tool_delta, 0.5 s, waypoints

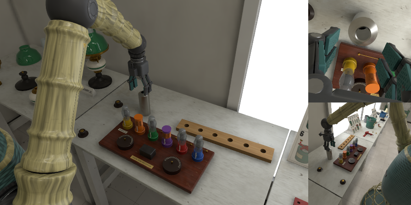R -101 679 980, -1 100 -1, 83 0 -56, 72. Camera 852, -3 62 79, 100 5 0

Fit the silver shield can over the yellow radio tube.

R521501569
